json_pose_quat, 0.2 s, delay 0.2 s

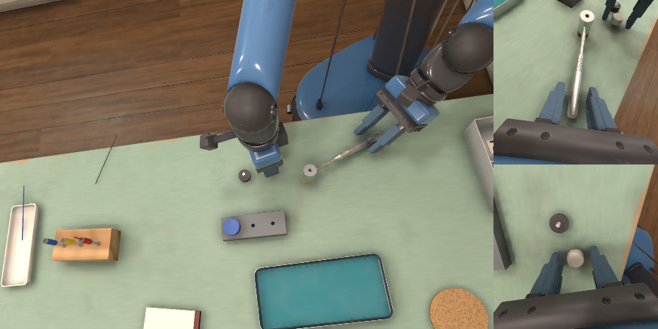R 584 -57 872, 0 0 -100, -65 -76 0, 44. L 449 96 871, 64 -34 -69, -47 -88 -1, 36. Camera 762 140 1572, -20 -30 -93, -53 84 -16
{"right": {"position": [0.584, -0.057, 0.872], "rotation": [0.001, -0.937, 0.348, 0.000], "gripper": 0.044}, "left": {"position": [0.449, 0.096, 0.871], "rotation": [0.092, 0.891, -0.227, 0.382], "gripper": 0.036}}

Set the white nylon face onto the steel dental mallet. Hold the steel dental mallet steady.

{"right": {"position": [0.585, -0.057, 0.871], "gripper": 0.000}, "left": {"position": [0.450, 0.096, 0.871], "gripper": 0.000}}
